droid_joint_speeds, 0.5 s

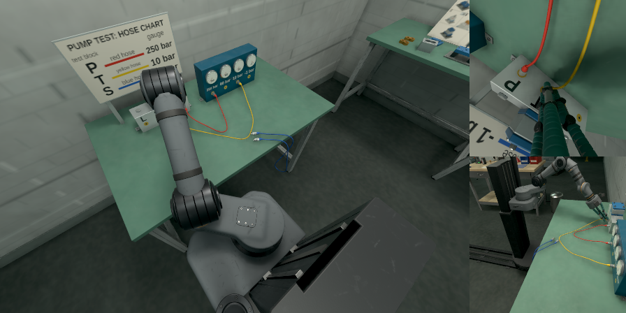R joints -41 60 47 95 104 8 -27, 751 -58 858, 64 -10 -76, -75 11 -65, 15. Torso joints 695. Base. Camera -5 125 1517, 44 -34 -83, -61 -79 0

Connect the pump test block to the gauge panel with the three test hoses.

[-0.02, 0.05, -0.03, 0.05, -0.02, 0.01, -0.02, 1.00, 0.000, 0.001, 0.000, 0.000]
